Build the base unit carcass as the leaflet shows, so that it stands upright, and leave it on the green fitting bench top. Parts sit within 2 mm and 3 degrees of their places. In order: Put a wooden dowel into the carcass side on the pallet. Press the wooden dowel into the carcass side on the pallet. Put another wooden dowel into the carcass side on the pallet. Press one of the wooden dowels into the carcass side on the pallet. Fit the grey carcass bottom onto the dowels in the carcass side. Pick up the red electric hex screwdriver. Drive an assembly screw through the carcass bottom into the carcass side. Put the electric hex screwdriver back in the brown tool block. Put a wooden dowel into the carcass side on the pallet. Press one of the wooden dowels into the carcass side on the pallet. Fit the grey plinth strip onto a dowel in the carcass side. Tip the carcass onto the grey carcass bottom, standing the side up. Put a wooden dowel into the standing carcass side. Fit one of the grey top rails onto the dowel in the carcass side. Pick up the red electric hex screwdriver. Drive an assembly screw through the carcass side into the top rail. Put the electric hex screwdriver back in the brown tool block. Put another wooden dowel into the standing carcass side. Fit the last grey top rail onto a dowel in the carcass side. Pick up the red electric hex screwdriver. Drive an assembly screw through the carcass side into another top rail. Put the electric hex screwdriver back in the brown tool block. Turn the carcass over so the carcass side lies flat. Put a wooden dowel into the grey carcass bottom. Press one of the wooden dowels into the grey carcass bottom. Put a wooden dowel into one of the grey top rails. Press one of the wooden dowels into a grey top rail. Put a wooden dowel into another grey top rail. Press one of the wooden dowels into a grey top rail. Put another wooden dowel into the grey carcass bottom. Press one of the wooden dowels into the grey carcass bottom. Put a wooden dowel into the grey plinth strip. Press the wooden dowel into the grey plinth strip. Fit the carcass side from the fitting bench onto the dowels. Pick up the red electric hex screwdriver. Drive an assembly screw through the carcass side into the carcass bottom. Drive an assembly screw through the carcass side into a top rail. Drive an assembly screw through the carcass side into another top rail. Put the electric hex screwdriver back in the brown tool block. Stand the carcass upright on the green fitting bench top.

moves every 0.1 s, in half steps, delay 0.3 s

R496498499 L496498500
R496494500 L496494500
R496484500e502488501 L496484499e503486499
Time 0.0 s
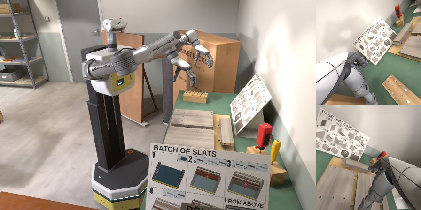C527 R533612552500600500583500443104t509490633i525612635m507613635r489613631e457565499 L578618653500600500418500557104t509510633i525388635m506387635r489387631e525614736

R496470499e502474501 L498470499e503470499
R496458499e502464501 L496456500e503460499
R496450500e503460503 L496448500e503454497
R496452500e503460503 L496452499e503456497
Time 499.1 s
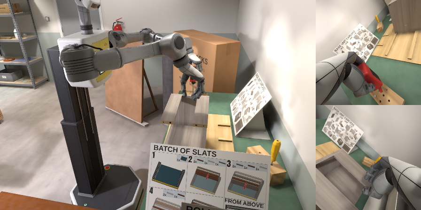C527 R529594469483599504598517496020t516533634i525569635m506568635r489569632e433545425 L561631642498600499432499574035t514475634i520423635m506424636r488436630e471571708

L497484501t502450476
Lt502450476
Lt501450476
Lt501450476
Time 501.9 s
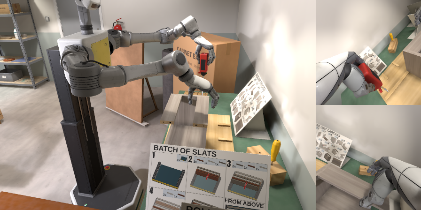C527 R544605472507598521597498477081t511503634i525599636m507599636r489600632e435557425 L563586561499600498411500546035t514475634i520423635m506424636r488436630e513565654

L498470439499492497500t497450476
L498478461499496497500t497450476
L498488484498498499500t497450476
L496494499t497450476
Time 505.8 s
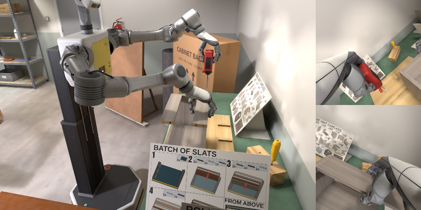C527 R545618475507597521597498478059t512513634i525588636m507588635r489588632e437565426 L564577541499600497408500538035t514475634i520423635m505424635r488436629e517557633

Rt503538491i499477496m500488497r500494499 Lt497450476
Rt506554479i498466491m500482495r500491499 Lt497450476
Rt506553480i498468492r500491499 Lt497450476
Rt506554478i497466491m499482496r500491499 Lt498450476
Rt506554478 Lt498450476
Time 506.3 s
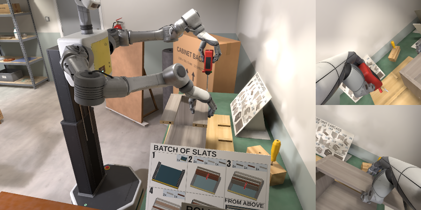C527 R544618475507597521597498478054t513517634i525586635m507587635r489587631e437565426 L564577541499600497408500538035t514475634i520423635m505424635r488436629e517557633

Rt506554478i498466491 Lt498450476
Rt506554478 Lt498450476
Rt506554478 Lt498450476
Rt506554478 Lt498450476
R498496506t506554478 Lt498450476
Rt506554478 Lt498450476
Rt506554478 Lt498450476
Rt506554478 Lt498450476
Rt506554478 Lt498450476
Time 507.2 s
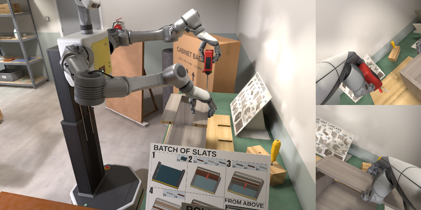C527 R544618475507597521597498478053t513517634i525586635m506587635r489587631e437565426 L564577540499600497408500538035t514475634i520423635m505424635r488436629e517557633

Rt506554478 L498496506t498449476
Rt506554478 L503496520490498503500t498449476
Rt506554478 L507498537478498507500t498450476
Rt506554478 L513502554468498511500t498450476
Rt506554478 L517504567461498513500t498449476
R499496504t506554478 L518510569456496513500t498449476
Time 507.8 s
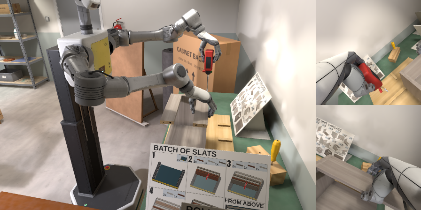C527 R544618475507597521597498478053t513517634i525586635m506587635r489587631e437565426 L565578544497599490407501538035t514475634i520423635m505424635r488436629e516560639

Rt506554478 L515516566456496515500t498449476
Rt506554478 L515524561456498515500t498449476
Rt506554478 L516532560456496515500t498449476
Rt506554478m500482496 L513538556457496516500t498449476
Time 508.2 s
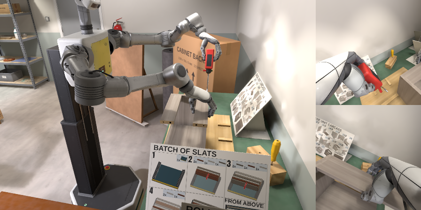C527 R545618475507598521597498478053t513517634i525586635m506587635r489587631e437565426 L568580556488591459406503535035t514475634i520423635m505424635r488436629e511573657

Rt506554478 L510542551458496514500t498449476
Rt505554478 L510548547456496513500t498449476e457570539
Rt505554478 L507552543456498515500t498449476
Rt505554478 L503556537456498515500t498449476
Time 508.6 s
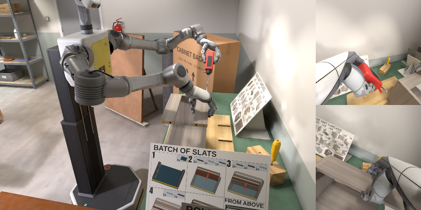C527 R545618475507597521597498478053t513517634i525586635m507587635r489587631e437565426 L571588566480571432405504531035t514475634i520423635m505424635r488436629e502590670

Rt505554478 L501562530456496515500t498449476r500495502
Rt505554478 L500566523457496516500t498449476
Rt505554478 L497568518458496514500t498449476
Rt505554478 L495568513456496513500t498449476
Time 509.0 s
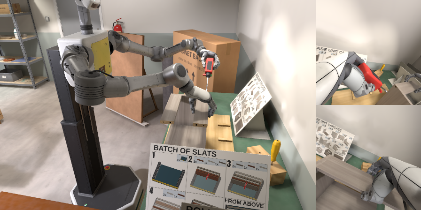C527 R545618475507598521597498478053t513517634i525586635m507587635r489587631e437565426 L573600574476541412404503528035t514475634i520423635m505424635r488436629e491606676

Rt505554478 L493570506456496515500t498449476r500494502
Rt505554478 L492568499460498515500t498449476
Rt505554478 L490562494463498512500t499449476
Rt505554478 L489542485476498508500t499449476
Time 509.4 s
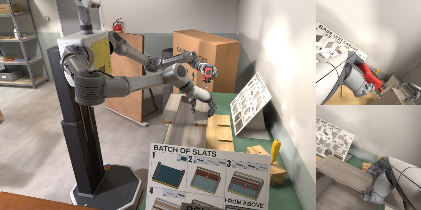C527 R545618475507598521597498478053t513517634i525586635m507587635r489587631e437565426 L572614576476508403403502525035t514475634i520423635m505424635r488436630e481625670

Rt505554478 L488520476488498504500t499449476
Rt505554478 L492504482495500502500t499449476
Rt505554478 Lt499449476
Rt505554478 Lt499449476
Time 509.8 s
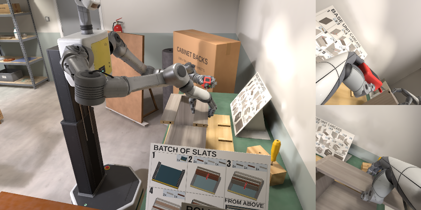C527 R545618475507598521597498478053t513517634i525586635m507587635r489587631e437565426 L571623573477487403403500523035t514475634i520423635m505424635r488436630e475636659

Rt505554478 Lt499449476
Rt505554478r501491499 Lt499449476
Rt505554478 Lt499449476
Rt505554478 Lt499449476
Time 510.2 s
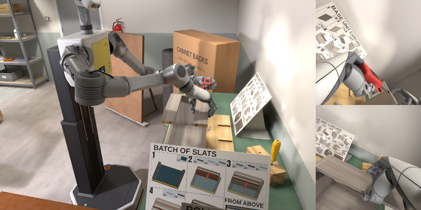C527 R545618475507598521597498478053t513517634i525586635m507587635r489587631e437565426 L571624572477487404403500523035t514475634i520423635m505424635r488436630e475636658

Rt505554478 Lt499449476
Rt505554478 L496496499503500499500t499449476
Rt505554478 L497496490514502492500t499449476
Rt505554478 L496494481526504489500t499449476
Rt505554478 L497492475536506484500t499449476
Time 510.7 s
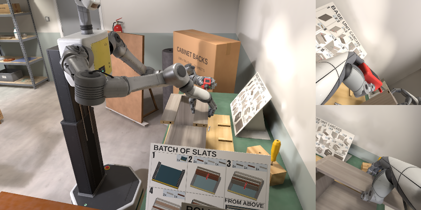C527 R545618475507598521597498478053t513517634i525586635m507587635r489587631e437565426 L571624572477487403403500523035t514475634i520423635m505424635r488436630e475636659

Rt505554478 L496494471541508482500t499449476
Rt505554478 L495492468543508482500t499449476
Rt505554478 L495492468544506481500t499449476
Rt505554478 L495492468544506481500t499449476
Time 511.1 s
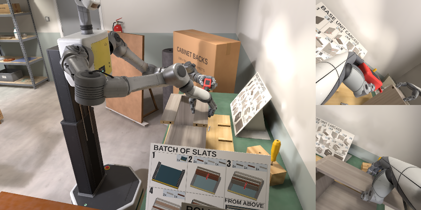C527 R545618475507598521597498478053t513517634i525586635m507587635r490587631e437565426 L570624567473511404404504527035t514475634i520423635m505424635r488436630e482628663

Rt505554478 L494494466544508481500t499449476
Rt505554478 L494494466544508481500t499449476
Rt505554478 L495494464542506480500t499449476
Rt505554478 L495494464542506480500t499449476
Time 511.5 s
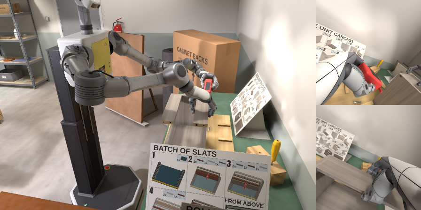C527 R545618475507598521597498478053t513517634i525586635m507587635r490587631e437565426 L570625560472546416406506534035t514475634i520423635m505424635r488436630e491617664

Rt505554478 L493494463543508482500t499449476
Rt505554478 L493494463543508482500t499449476
Rt505554478 L493496463544508481500t499449476
Rt505554478 L493496463544508481500t499449476
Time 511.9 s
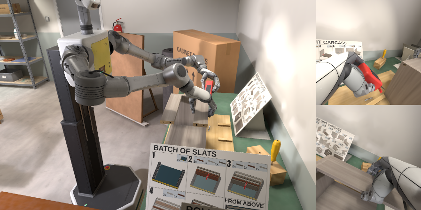C527 R545618475507598521597498478053t513517634i525586635m507587635r490587631e437565426 L570626552477575438409507542035t514475634i520423635m505424635r488436630e500608657

Rt505554478 L491496462542508480500t499449476
Rt505554478 L492498465542506480500t499449476
Rt505554478r499491499 L493508469539506483500t499449476e525464437
Rt505554478 L493526474528506487500t499449476e514482447
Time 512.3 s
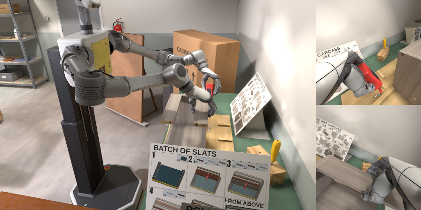C527 R545618475507598521597498478053t513517634i525586635m507587635r490587631e437565426 L569627545486594468413504549035t514475634i520423635m505424635r488436630e507599646

Rt505554478e507494503 L495540485518504492500t499449476e504502463
Rt505554478r500491499 L495540496508502497500t500449476
Rt505554478 L497530503t500449476
Rt505554478 Lt500449476
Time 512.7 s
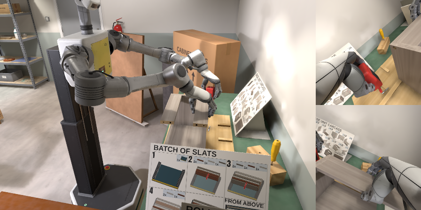C527 R545618475507597521597498478053t513517634i525586635m507587635r489587631e437564426 L569632539496600493415500553035t514475634i520423635m505424635r488436630e510596635

Rt505554477 Lt500449476
Rt505554477 L497496503t500449476
Rt505554478 Lt500449476
Rt505554478 Lt500449476
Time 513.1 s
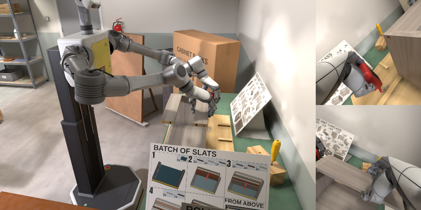C527 R545618475507597521597498478053t513517634i526586635m507587635r489587631e437564426 L569638538497600495416500554035t514475634i520423635m505424635r488436630e510598635

Rt505554478 Lt500449476
Rt505554478 L499500502t500449476
Rt505554478 L499506502t500449476
Rt505554478 L497512501t500449476
Rt505554478 L497514501t500449476
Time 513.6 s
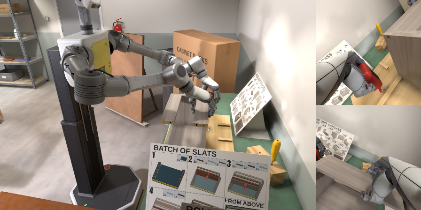C527 R545618475507597521597498478053t513517634i526586635m507587635r489587631e437564426 L569638538497600495416500554035t514475634i520423635m505424635r488436630e510598635

Rt505554478 L497512501t500449476
Rt505554478 L497506501t500449476
Rt505554478 L499500502t500449476
Rt505554478 L502496501t500449476
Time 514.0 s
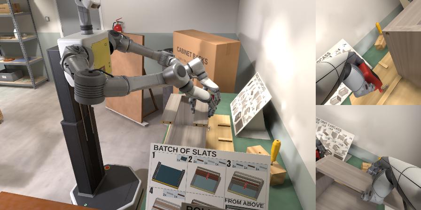C527 R545618475507597521597498478053t513517634i526586635m507587635r489587631e437564426 L569642538497600495416500554035t514475634i520423635m505424635r488436630e509600634

Rt505554478 L506496502t500449476
Rt505554478 L508496501t500449476
Rt505554478 L509494499t500449476
Rt505554478 L507494498t500449476
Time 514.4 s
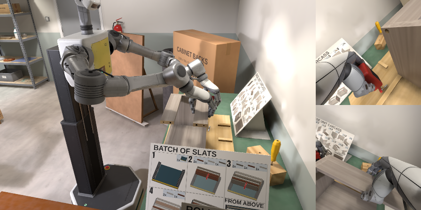C527 R545618475507597521597498478053t513517634i526586635m507587635r489587631e437564426 L570643538497600495416500554035t514475634i520423635m505424635r488436630e509600633

Rt505554478 L508496501t500449476
Rt505554478 L508496501t500449476
Rt505554478 L508494501t500449476
Rt505554478 L506496502t500449476
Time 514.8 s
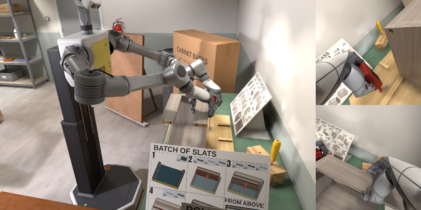C527 R545618475507597521597498478053t513517634i526586635m507587635r489587631e437564426 L572643537496600495416500554035t514475634i520423635m505424635r488436630e509599632

Rt505554478 L506496502501500498500t500449476
Rt505554478 L506494502t500449476
Rt505554478 L504494501t500449476
Rt505554477 Lt500449476
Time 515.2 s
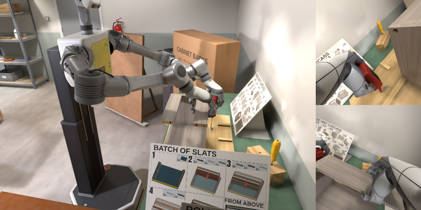C527 R545618475507597521597498478053t513517634i526586635m507587635r489587631e437564426 L574643537497600495416500554035t514475634i520423635m505424635r488436630e510599630

Rt505554477 L497494501t500449476
Rt505554478 L495488502t500449476
Rt505554478 L494478504t500449476
Rt505554478 L494466504t500449476
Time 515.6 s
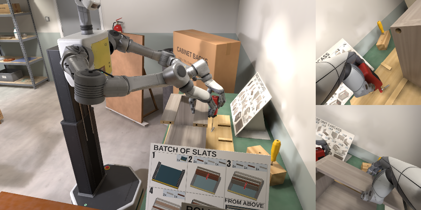C527 R545618475507597521597498478053t513517634i526586635m507587635r489587631e437564426 L575643537497600496416500554035t514475634i520423635m505424635r488436630e510598630

Rt505554478 L494466504t500449476
Rt505554478 Lt500449476
Rt505554478 Lt500449476
Rt505554478 Lt500449476
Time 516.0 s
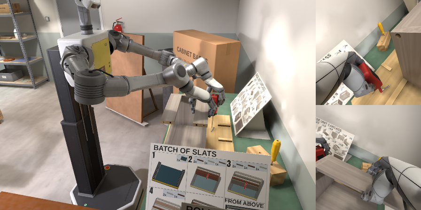C527 R545618475507597521597498478053t513517634i526586635m507587635r489587631e437564426 L575638537497600496416500554035t514475634i520423635m505424635r488436630e511596631

Rt505554478 Lt500449476
Rt502533492i498481497m500490498r500495500 L497482503t500449476
R496496500501500496500t500503500i500498500m500499500r500499500 L497456503t500449476
Rt500499500i500501500m500501500r500501500 L499428504t500449476e514458497
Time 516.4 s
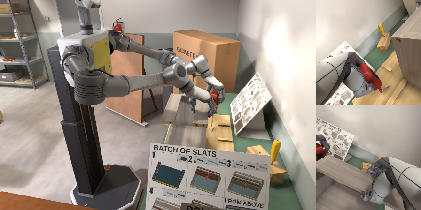C527 R545618475507597521597498478053t513517634i526586635m507587635r489587631e437564426 L575637537497600496416500554035t514475634i520423635m505424635r488436630e511596631

L496404505t500449476e515448499
R496498500t500501500i500501500m500501500r500501500 L493398519500498500500t500449476e513448510
Rt500500499m500501500r500501500 L490402541t500449476e511450528
Rt500497499i500504500m500504500r500505500 L487410561499496502500t500449476e506456545
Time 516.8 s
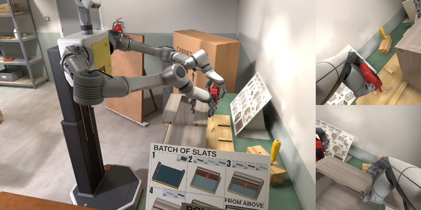C527 R545618475508597522597497478058t513514634i526588635m507588636r489588631e436564425 L575624537497600495416500554035t514475634i520423635m505424635r488436630e513589632

Rt499493499i500508500m500508500r500508500 L485424578499494502500t500449476e501462558
Rt499491500i499511500m499510500r500510500 L485430584502496501500t500449476e495470562
Rt499491501i499510500m499510500r500510500 L484430586502496501500t500449476e494466560
Rm500507500r500508500 L482432585502494501500t500449476
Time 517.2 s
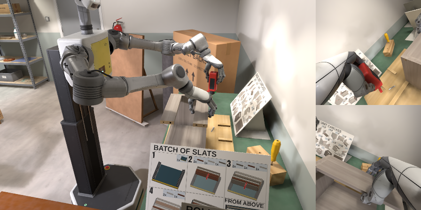C527 R544618474509597522597497478065t512511633i526592636m507593636r489593632e436564425 L572605549497600495414500551035t514475634i520423635m505424635r488436630e514579642

Rm500503500r500503500 L482432585502494501500t500449476
Ri500499500m500500499 L482430585499494502500t500449476
Rt500501500i500498500m500498500r500498500 L482430585499494502500t500449476
Ri500497500m500498500r500497500 L484432586502496501500t500449476
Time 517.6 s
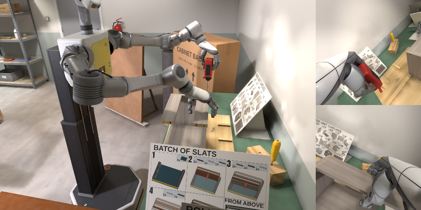C527 R544618475509597522597497478084t511503634i525602636m507603636r489604632e436564425 L569591567498600496412501548035t514475634i520423635m505424635r488436630e511572657

Rm500497500 L484432586502496501500t500449476
Rr500498500 L483430583501494503500t500449476
L483430583501494503500t500449476
L483432583502494501500t500449475
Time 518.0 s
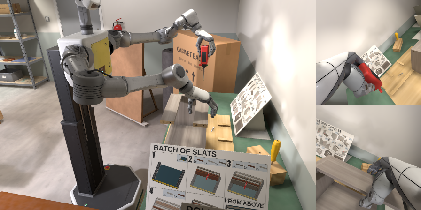C527 R544618475508597522597497478080t511503634i525599636m506600635r489601632e436564425 L565576585499600496410501544035t514475634i520423635m505424635r488436630e506565671

L483438577500494500500t500449475
L485446567500496500500t500449476
L489460550t500449476
L494474528502498501500t500449475
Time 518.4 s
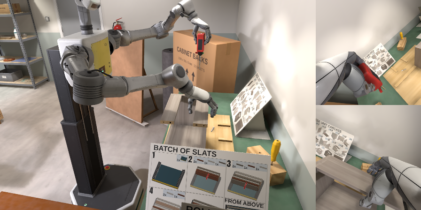C527 R544618475508597522597497478080t511503634i525599636m506599635r489600632e436564425 L562563603498600496408500540035t514475634i520423635m505424635r488436630e500557682

L496486511t500449475
L497494501t500449475
Lt500449475
Lt500449475
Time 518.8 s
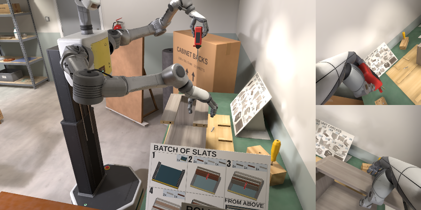C527 R544618475508597522597497478080t511503634i525599636m506599635r489600632e436564425 L561557610498600496408500539035t514475634i520423635m505424635r488436630e497554685

Lt500449475r500495502
Lt500449475
R496498499 Lt500449475
L496496499t500449475r500494502
Lt500449475
Lt500449475
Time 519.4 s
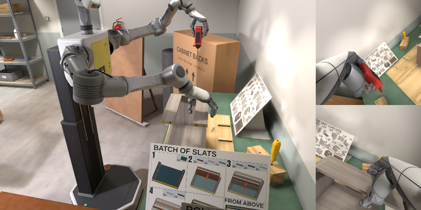C527 R544618475508597522597497478080t511503634i525599636m506599635r489600632e436564425 L561557610498600496408500539035t514475634i520423635m505424635r488436630e497554685

Lt500449475
R496494500 Lt500449475
R495474496 Lt500449475
R493452491 Lt500449475
R494446489 Lt500449475
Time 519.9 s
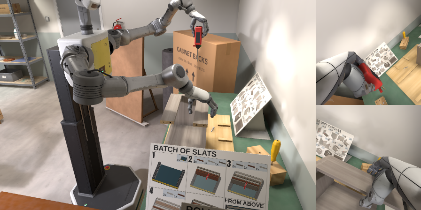C527 R544618475508597522597497478080t511503634i525599636m506599635r489600632e436564425 L561557609498600496408500539035t514475634i520423635m505424635r488436630e497554685

R495454492 Lt500449475
R495474496 Lt500449475
Lt500449475
R498498499 Lt500449475
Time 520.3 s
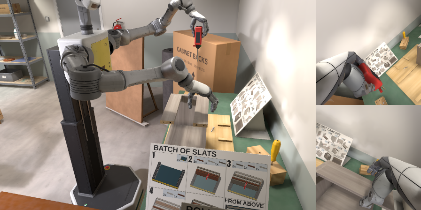C527 R544608473509597522597496478079t511503634i525599636m506599635r489600632e434559424 L561557609498600496408500539035t514475634i520423635m505424635r488436630e497554685

Lt500449475
Lt500449475
Rt500499500i499501500m500495499r500499500 Lt500449475
Rt499495500i497506500m499477492r499483497 Lt500449475
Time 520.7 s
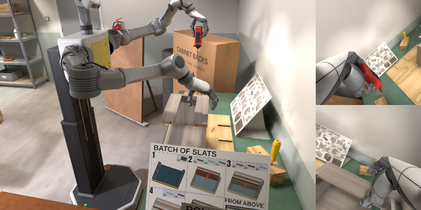C527 R544607472508597522597497478079t511503634i525599636m506599635r489600632e434558424 L561557609498600496408500539035t514475634i520423635m505424635r488436630e497554685

Rt498490500i494510500m499459474r499459483 Lt500449475
Rt498488499i493511499m500458456r500448457 Lt500449475
Rm501473456r501463445 Lt500449475
Lt500449475
Lt500449475
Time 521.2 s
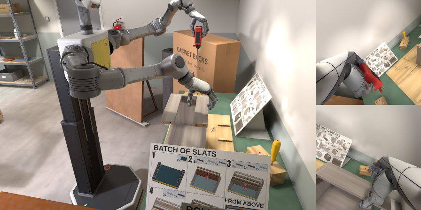C527 R544607472509597522597497478075t510496634i520608636m506565618r488569622e434558424 L561557609498600496408500539035t514475634i520423635m505424635r488436630e497554685

Rm500499496r501500495 Lt500449475
Rt500503500i499499500 Lt500449475
R497494501t501506501i500495501m500500499 Lt500449475
R497490501t502509500i500493500 Lt500449475
